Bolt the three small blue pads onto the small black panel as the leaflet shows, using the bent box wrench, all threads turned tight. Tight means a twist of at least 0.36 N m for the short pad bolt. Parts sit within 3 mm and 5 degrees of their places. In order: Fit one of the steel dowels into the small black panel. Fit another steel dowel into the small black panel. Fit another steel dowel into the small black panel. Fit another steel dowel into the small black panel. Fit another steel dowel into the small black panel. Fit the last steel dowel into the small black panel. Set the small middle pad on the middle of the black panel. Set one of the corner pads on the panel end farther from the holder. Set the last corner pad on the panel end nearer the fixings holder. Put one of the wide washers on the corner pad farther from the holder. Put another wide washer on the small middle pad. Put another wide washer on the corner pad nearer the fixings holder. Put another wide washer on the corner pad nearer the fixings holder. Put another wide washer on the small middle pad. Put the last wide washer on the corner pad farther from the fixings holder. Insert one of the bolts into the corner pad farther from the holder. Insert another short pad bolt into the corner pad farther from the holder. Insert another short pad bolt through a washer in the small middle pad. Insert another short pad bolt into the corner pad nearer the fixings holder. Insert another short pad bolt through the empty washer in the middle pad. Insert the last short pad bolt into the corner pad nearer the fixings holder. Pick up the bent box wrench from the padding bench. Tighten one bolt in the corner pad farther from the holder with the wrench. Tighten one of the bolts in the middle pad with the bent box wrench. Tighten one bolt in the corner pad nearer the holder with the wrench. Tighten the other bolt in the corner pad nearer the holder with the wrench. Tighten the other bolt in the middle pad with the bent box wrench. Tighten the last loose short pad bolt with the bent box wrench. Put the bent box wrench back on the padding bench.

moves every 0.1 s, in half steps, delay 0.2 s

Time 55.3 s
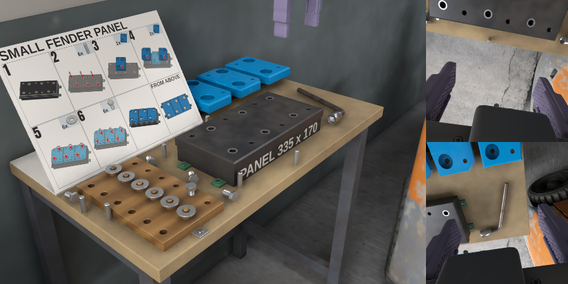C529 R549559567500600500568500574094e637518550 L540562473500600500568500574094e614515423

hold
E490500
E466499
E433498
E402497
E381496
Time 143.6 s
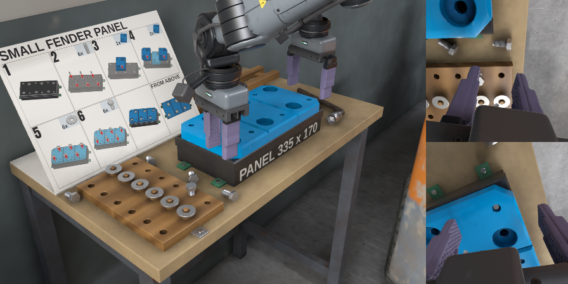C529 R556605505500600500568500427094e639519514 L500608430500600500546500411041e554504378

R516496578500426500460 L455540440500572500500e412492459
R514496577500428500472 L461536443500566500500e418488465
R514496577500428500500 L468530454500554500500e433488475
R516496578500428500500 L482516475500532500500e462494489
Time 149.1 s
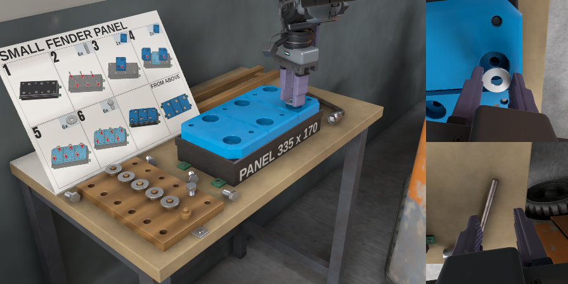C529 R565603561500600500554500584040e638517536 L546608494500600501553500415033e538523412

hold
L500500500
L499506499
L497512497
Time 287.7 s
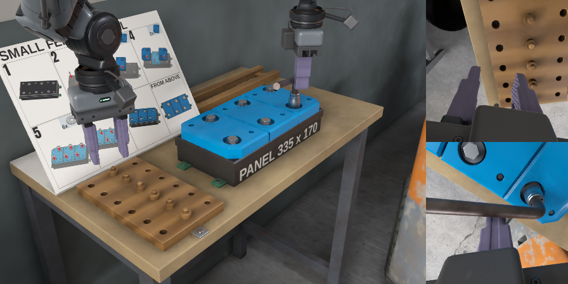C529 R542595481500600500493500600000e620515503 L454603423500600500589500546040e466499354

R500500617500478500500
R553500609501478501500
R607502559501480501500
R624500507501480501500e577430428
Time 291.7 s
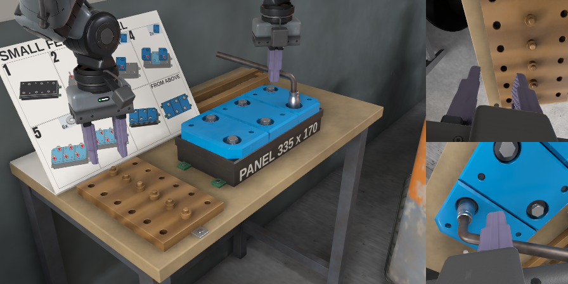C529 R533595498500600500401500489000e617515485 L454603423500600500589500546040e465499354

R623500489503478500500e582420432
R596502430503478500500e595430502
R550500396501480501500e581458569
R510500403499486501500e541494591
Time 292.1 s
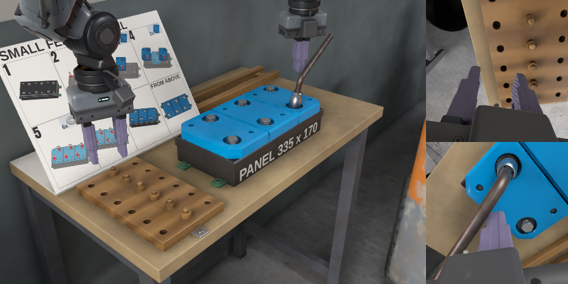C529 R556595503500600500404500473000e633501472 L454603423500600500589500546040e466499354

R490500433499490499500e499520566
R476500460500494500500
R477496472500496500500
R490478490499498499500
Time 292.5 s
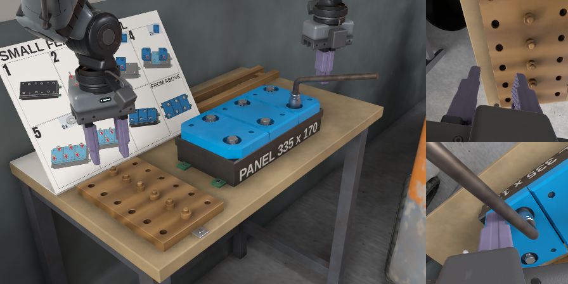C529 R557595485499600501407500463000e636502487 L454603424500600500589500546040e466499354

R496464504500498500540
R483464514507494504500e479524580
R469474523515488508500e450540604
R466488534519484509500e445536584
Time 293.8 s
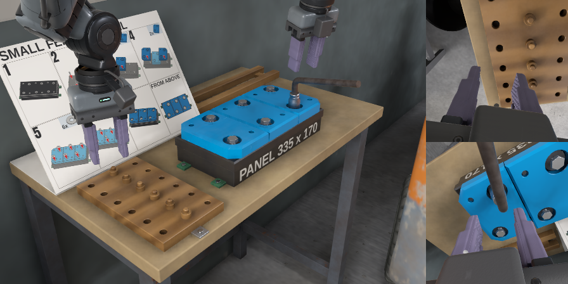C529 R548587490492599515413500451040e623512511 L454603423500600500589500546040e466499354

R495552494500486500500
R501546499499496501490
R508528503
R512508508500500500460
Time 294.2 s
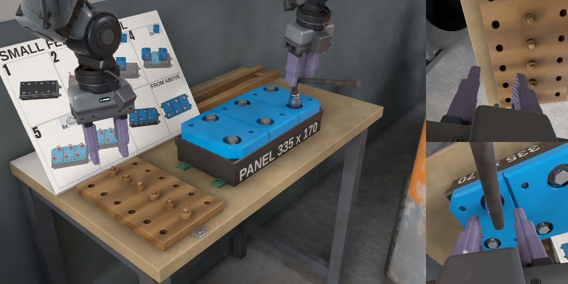C529 R547597489490599514418500443040e626511510 L454603423500600500589500546040e466499354

R508500506
R503500503
hold
hold
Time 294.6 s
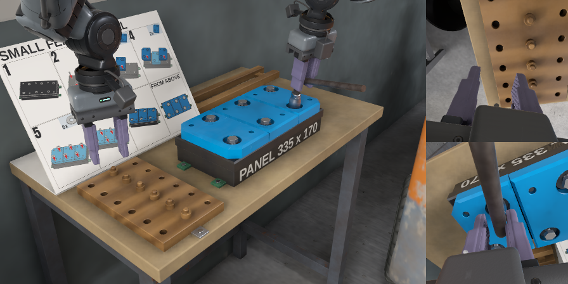C529 R549598490490599514418500443013e627510510 L454603423500600500589500546040e466499354

hold
hold
hold
R494498505492524497500
R488498508482546495500e515496434
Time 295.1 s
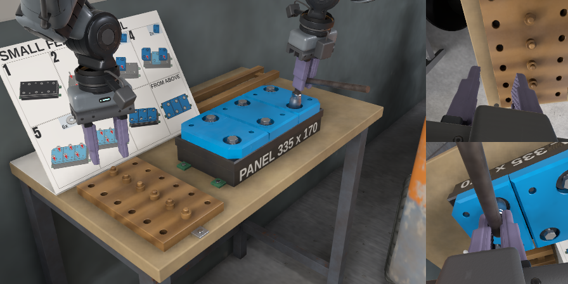C529 R549598490490599514418500443013e628509510 L454603423500600500589500546040e466499354

R488496511480554494500e512496401
R490496510483556497500
R494498508490556498500
R496498504497556500500
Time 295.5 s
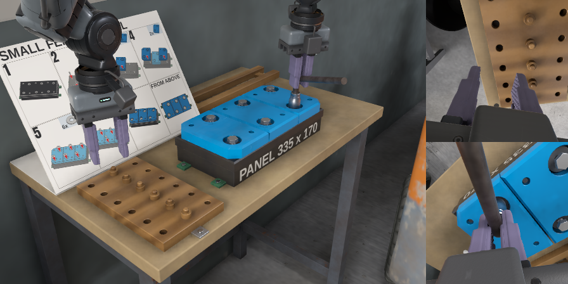C529 R547598492498600501402498479013e630508490 L454603423500600500589500546040e465499354

R496498504500556500500
R496498504501552501500e484502463
R497498506501540501500
R498498504500526500500
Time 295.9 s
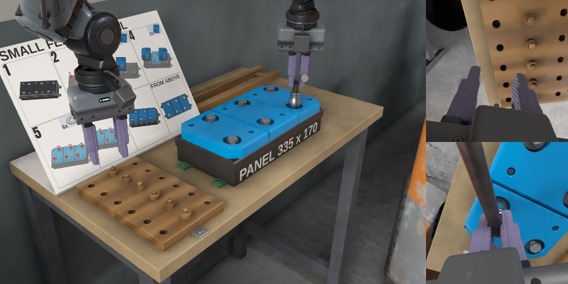C529 R545598492499600500402499519013e627509480 L454603423500600500589500546040e465499354

R498498504500514500500
hold
hold
R501498504500498500500
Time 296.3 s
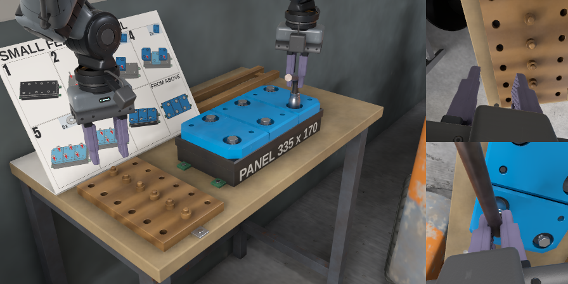C529 R545598492498600500404498529013e626509478 L454603423500600500589500546040e465499354

R501496504500492500500
R503484503
R500474500503494500500
R489476488503478503500e508504541
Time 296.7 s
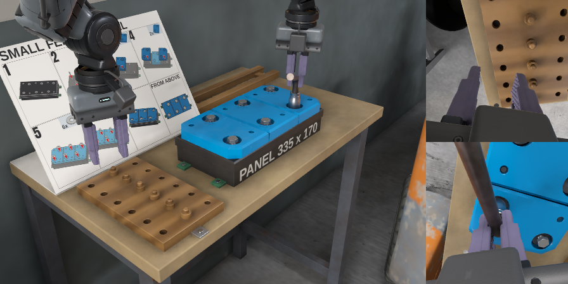C529 R545597492498600500404498526013e627509479 L454603423500600500589500546040e465499354

R474484469500460508500
R465490456500448511500
R465494454498442513500
R463496452497440514500
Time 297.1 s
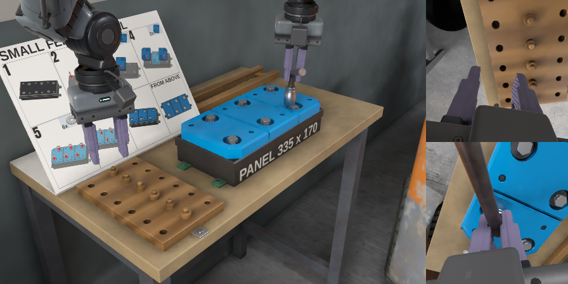C529 R541593486493600501400493500013e627510489 L454603423500600500589500546040e465499354

R464496449495442513500e494504500
R469496455495448510500
R474496464495458510500
R485498481497476506500
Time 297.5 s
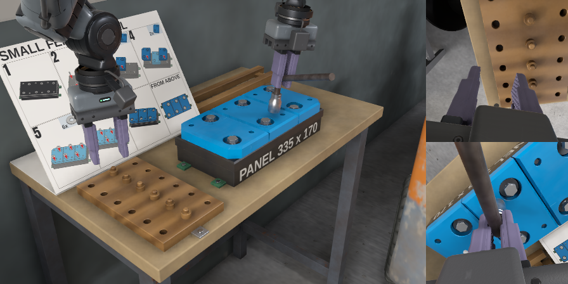C529 R533593476485599494411484457013e626511492 L454603423500600500589500546040e466499354

hold
hold
R501498499
R501500499
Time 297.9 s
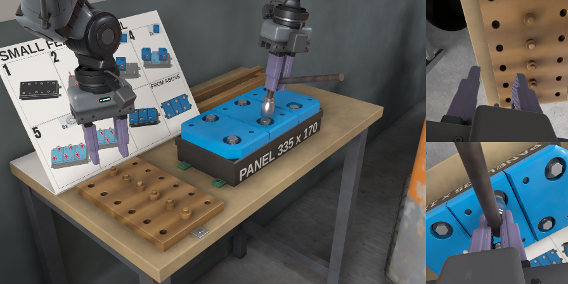C529 R531593474483598491416481448013e625512491 L454603423500600500589500546040e466499354

R501504499499502499500
R501508499497504497500
R500508497
R500506500
R497502500
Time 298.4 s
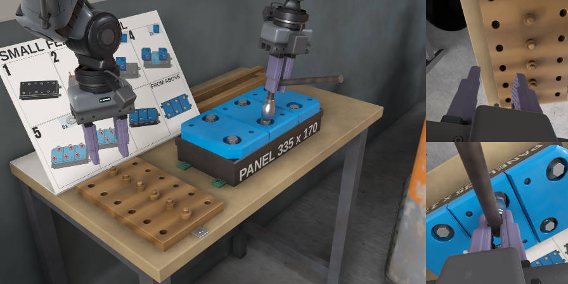C529 R531594473484598490415482450013e625512490 L454603423500600500589500546040e466499354

R494500497
R494500497
R494498497
R493496496504500493500
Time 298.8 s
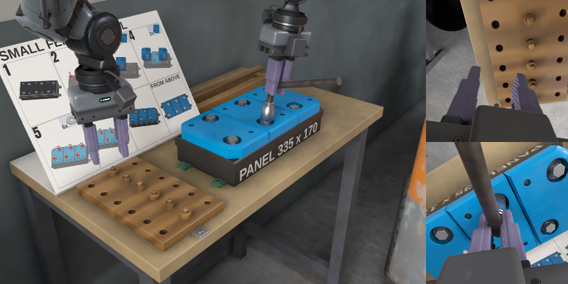C529 R531595473484598490415482450013e624512490 L454603423500600500589500546040e466499354

R488498492509500486500
R488498492509500481500
R489498494508500482500
R494502497506500489500
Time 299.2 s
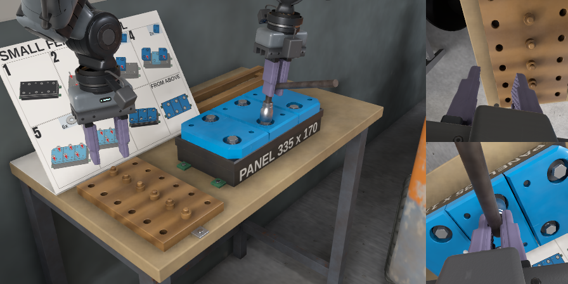C529 R529595472492600496414491450013e613518500 L454603423500600500589500546040e466499354

R499504499
hold
hold
hold
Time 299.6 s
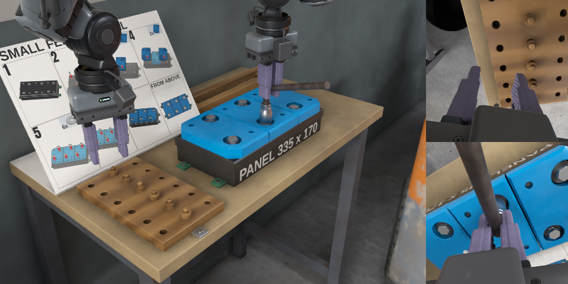C529 R528596472499600500414499450013e608520504 L454603423500600500589500546040e466499354

R500502497503500503500e496502504
R503506494507500504500e487504515
R503508494507500504500e481504526
R502508496507500504515e484502521
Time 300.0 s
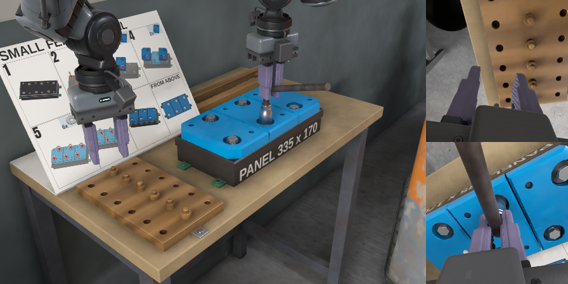C529 R529597471498600502414499450013e606521506 L454603423500600500589500546040e466499354

R502504496e488502514
Re497500503
hold
hold
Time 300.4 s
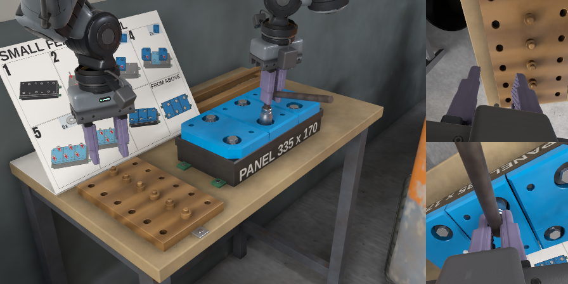C529 R529598471495600506414499450013e603521509 L454603423500600500589500546040e465499354

hold
R498500504
R482496528493496496500
R468490554488494490472
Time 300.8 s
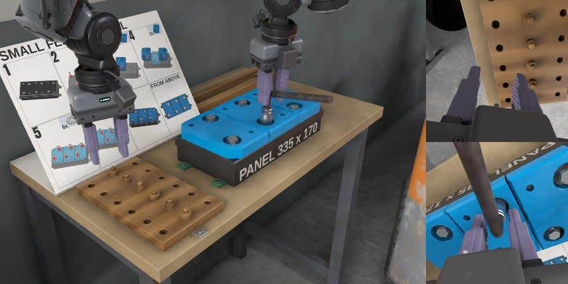C529 R529598471495600506414499450028e604521509 L454603423500600500589500546040e465499354

R475486561492496491500
R492486556
R531490542500500500500
R569496521
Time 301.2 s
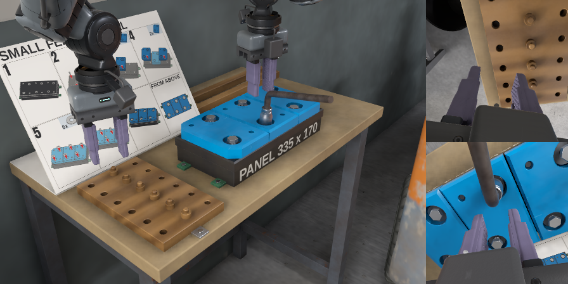C529 R524596481500600500415500447015e608520501 L454603423500600500589500546040e465499354

R584498476e560470515
R572498433
R529500399
R491502396
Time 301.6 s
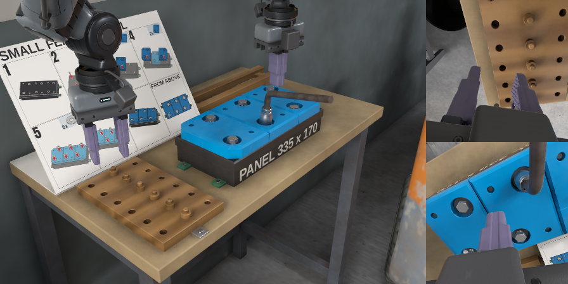C529 R538594481500600499415500447000e619515505 L454603423500600500589500546040e466499354

R481500433
hold
hold
R500500500
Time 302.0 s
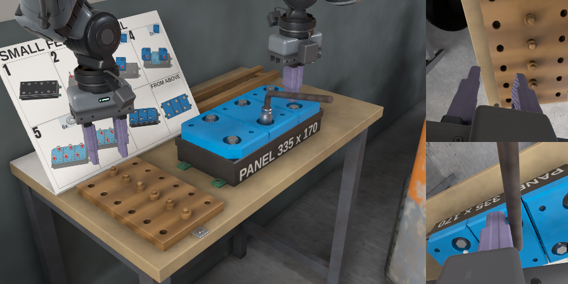C529 R538595464500600500415500447000e608520510 L453603423500600500589500546040e465499354

R496500496
R489500491
R477500484
R450500478500498500500
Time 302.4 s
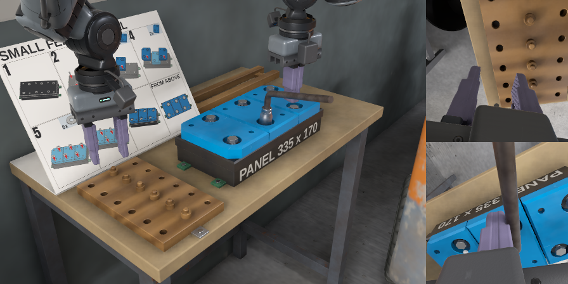C529 R538595463500600500415500447000e607520509 L454603423500600500589500546040e466499354

R423498482
R403498516499498501500
R400500560500496500500
R440500600500496500500
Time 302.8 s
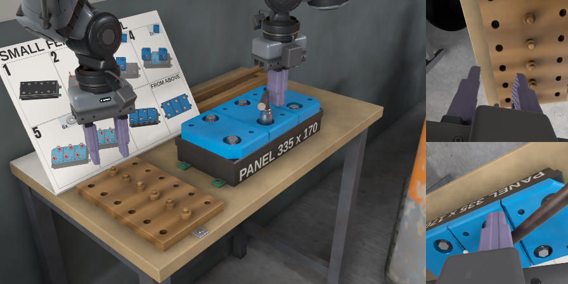C529 R525595460500600500416500446000e596523503 L454603423500600500589500546040e466499354

R492498620499496501500e542492483
R561502604500496500500e585478486
R607502565500496500500e611464492
R622502504503496500500e607458512
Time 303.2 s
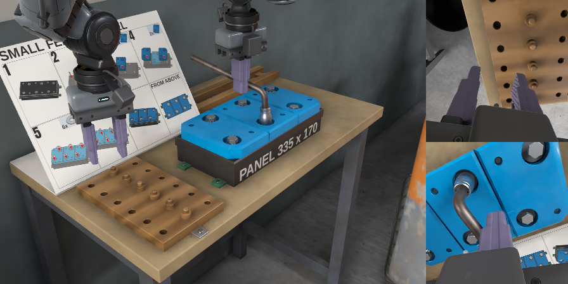C529 R515594479500600499417500444000e599523500 L453603423500600500589500546040e465499354

R608500446501496501500e571466535
R557500400500496500500e504496545
R510500381e435528539
R448500401500496500500e394542506
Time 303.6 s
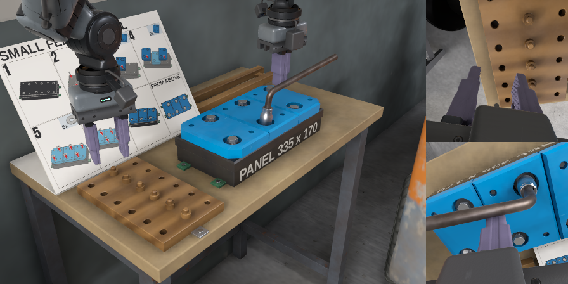C529 R540595479500600499419499441000e618516504 L454603423500600500589500546040e466499354

R402500433500496500500e385540473
R381498490499496499500e411526460
R388498550499496499500e446512463
R437500600500496500500e496500479
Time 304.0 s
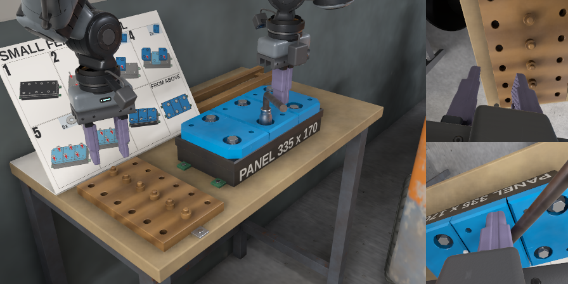C529 R526595460500600500421500439000e596524501 L454603423500600500589500546040e465499354

R490500621499496501500e545490496
R557500605500496500500e592476505
R602500569501496501500e616462504
R617500505501496501500e610456521
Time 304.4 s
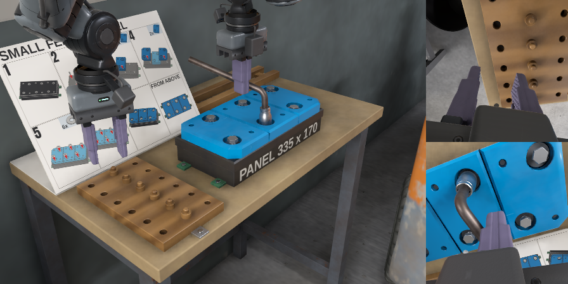C529 R516595482501600499423500437000e604522499 L454603423500600500589500546040e466499354

R607500444500496500500e575464548
R560500406500496500500e504494560
R512500390500496500500
R458500400
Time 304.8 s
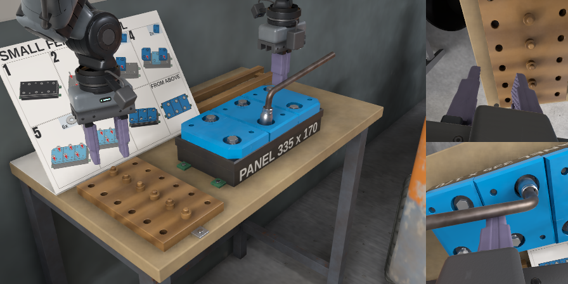C529 R540595479500600499425500434000e618515507 L454603423500600500589500546040e466499354

R411500425500496500500
R382498476
R381498537499496499500
R425498589499496499500
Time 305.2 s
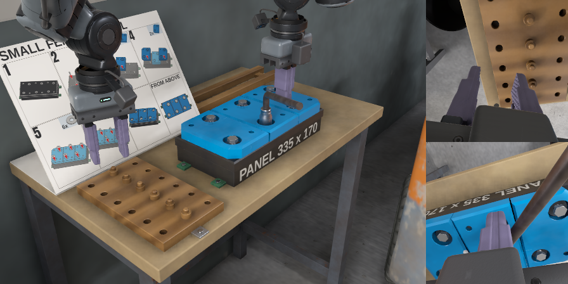C529 R528595460500600500427500432000e597523505 L454603423500600500589500546040e466499354

R479500618499496501500
R543502610501496501500
R595500578500496500500
R617500522500496500500
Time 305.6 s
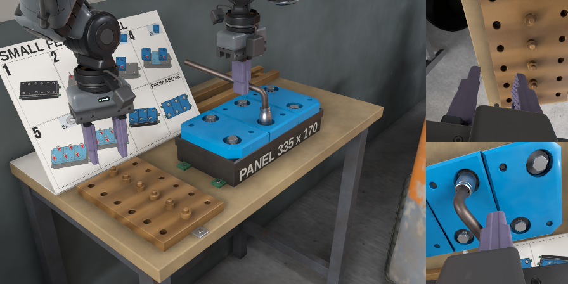C529 R516595480500600499428500430000e603522501 L454603423500600500589500546040e466499354

R613500457501496501500e579462538
R571500412501496501500
R521500388
R468502396501496499500
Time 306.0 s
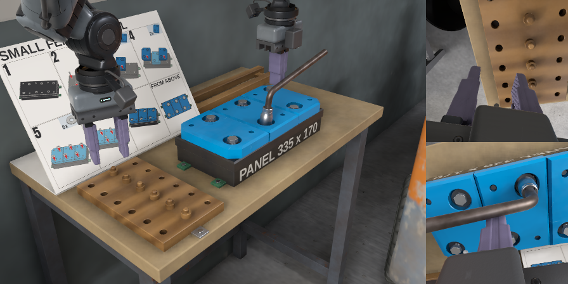C529 R539594480500600499431499428000e619515508 L454603423500600500589500546040e465499354

R415500421
R385500465497496500500
R382498526497496500500
R418498582499496499500
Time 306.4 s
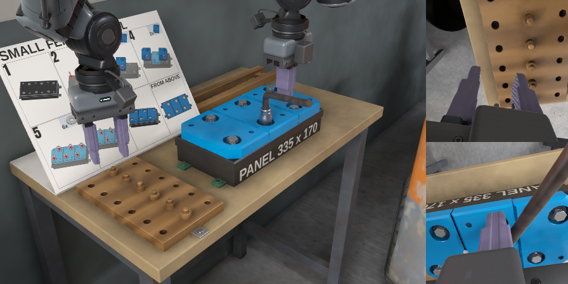C529 R528595461500600501433500426000e598523506 L454603423500600500589500546040e466499354

R470498618499496501500
R533500614499496501500
R591502582500496500500
R614502531503496500500
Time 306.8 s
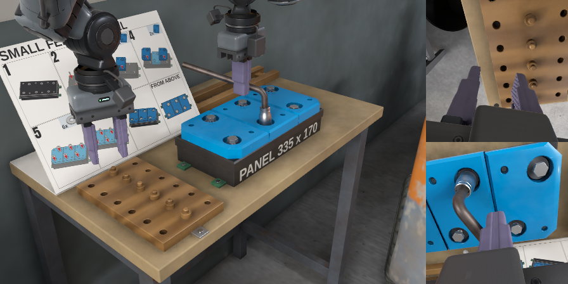C529 R515595480500600499435499424000e603522500 L453602423500600500589500546040e465499354

R612500467501496501500
R583500428501496501500
R546500424
R512500442
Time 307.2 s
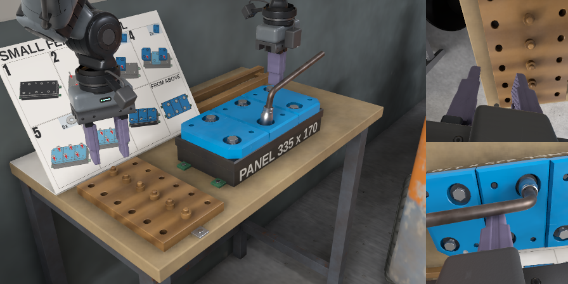C529 R538595481500600499437499422000e620514509 L454603423500600500589500546040e465499354

R496500455
R495492472499498499500
R497472491
R490462504501498504540
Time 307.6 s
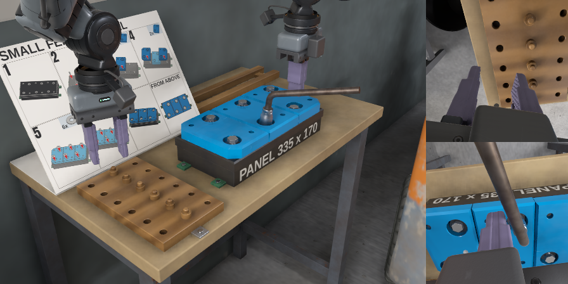C529 R541595469500600500438500422000e613517515 L454603423500600500589500546040e465499354

R473466506507492510500
R460478507511486515500
R453490511512484516500
R461498511509488513500
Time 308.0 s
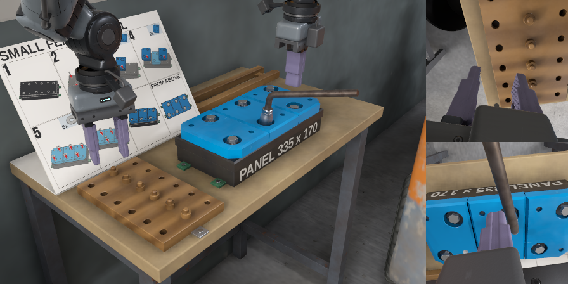C529 R538587470494600503442500419000e600517529 L454603423500600500589500546040e466499354

R481500506504494507500
hold
hold
hold
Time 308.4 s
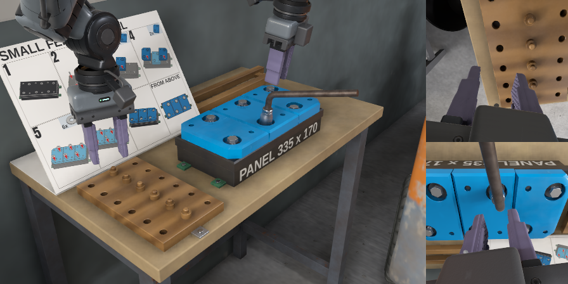C529 R531587472486599508448500415040e592517534 L454603423500600500589500546040e466499354

hold
hold
R497526497500498500500
R495548494
R499552493
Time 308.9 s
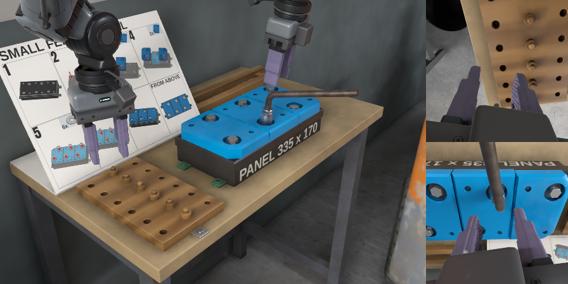C529 R531587471486599508448500414040e594517532 L454603423500600500589500546040e465499354

R499546499501500501490
R503528506
R505508509500500500460
hold
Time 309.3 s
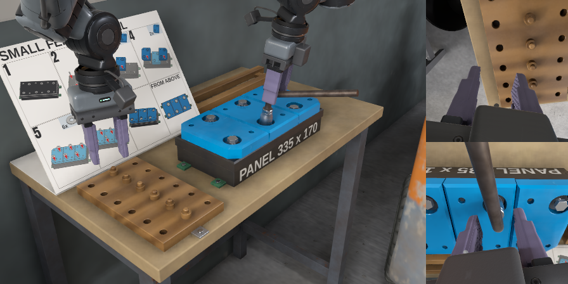C529 R531598471486599509449500414040e598519525 L454603423500600500589500546040e466499354

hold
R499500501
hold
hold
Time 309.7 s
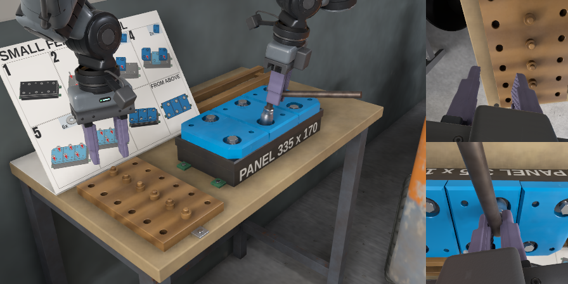C529 R531599472486599508449500414013e599519526 L454603423500600500589500546040e465499354

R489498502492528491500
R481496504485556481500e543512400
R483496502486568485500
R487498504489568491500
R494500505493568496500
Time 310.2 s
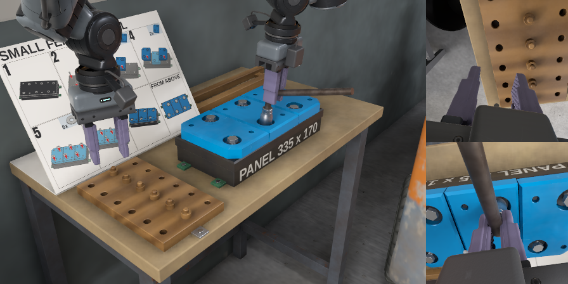C529 R529598472497600504427500431014e606520510 L454603423500600500589500546040e466499354

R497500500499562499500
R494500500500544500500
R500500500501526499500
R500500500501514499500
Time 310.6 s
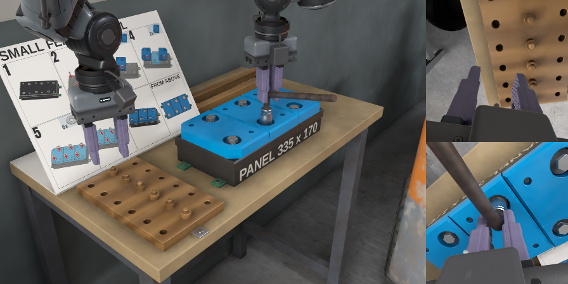C529 R527598472500600499404500472013e607521501 L454603423500600500589500546040e466499354

hold
hold
hold
R501500499500506500500
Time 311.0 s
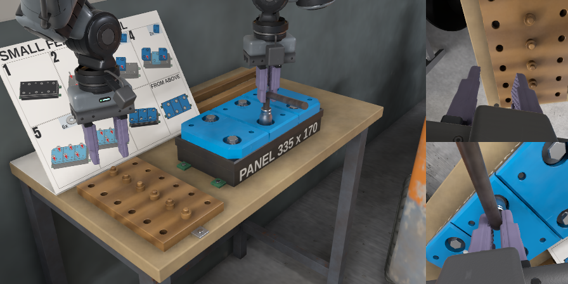C529 R527598472500600499402500479013e607521500 L454603423500600500589500546040e466499354

R500500500500512500500
R499500499501516499500
R499500499500514497500
hold
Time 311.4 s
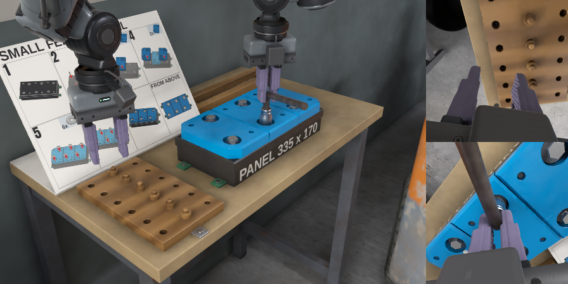C529 R527598472499600499402499483013e607521500 L454603423500600500589500546040e466499354

R501500499
R501500499501506499500
hold
hold
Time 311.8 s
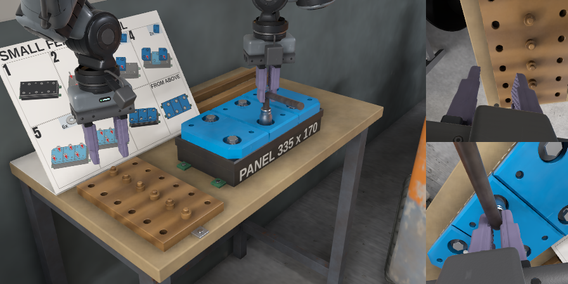C529 R527598472499600499401499485013e607521499 L454603423500600500589500546040e466499354

R501500499501500499500
R501498499501494499500
R501486499500492497500
R499474496
